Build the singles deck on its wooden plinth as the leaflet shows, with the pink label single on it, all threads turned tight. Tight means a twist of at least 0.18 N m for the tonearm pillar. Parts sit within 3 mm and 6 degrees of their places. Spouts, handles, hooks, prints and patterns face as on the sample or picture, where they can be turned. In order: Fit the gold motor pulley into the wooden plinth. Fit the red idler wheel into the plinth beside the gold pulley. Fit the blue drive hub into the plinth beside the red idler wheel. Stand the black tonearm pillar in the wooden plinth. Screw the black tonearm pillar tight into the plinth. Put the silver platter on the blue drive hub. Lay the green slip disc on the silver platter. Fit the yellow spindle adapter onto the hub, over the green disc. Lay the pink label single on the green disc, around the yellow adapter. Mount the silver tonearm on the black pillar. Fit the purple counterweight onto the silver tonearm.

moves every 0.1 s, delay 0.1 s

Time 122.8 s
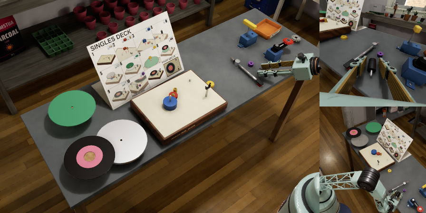C550 R643794561424550542549500587050e697639496

R500503500
R500501500
hold
R500500500500500500478
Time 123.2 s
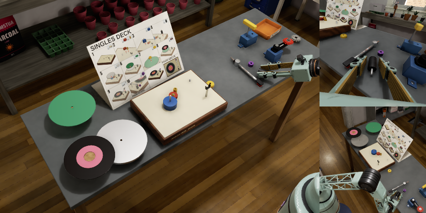C550 R643796561424550543549500587050e698640497

hold
R500500500
hold
hold
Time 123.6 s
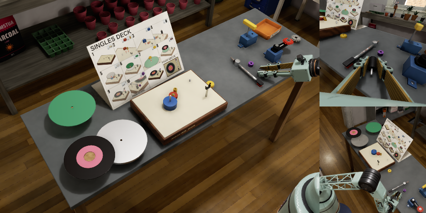C550 R643796561424550543549500587033e698640497

hold
R500500500500500500494
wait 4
R500492500
R497484499501499498500
R488474496503498493500
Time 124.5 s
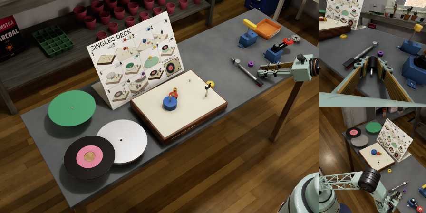C550 R643794561424550543549500587032e698639497

R478469493506496488500
R473473491506496484500
R473480491506495483500
R473488492506494482500
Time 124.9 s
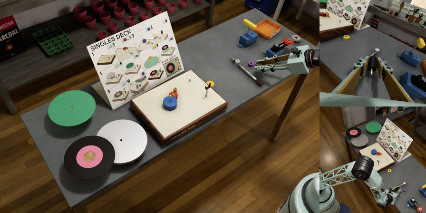C550 R634783559432559543543485589032e686624486

R474490492506494482500
R474491491505494482500
R474492491505494482500
R473493491505493482500
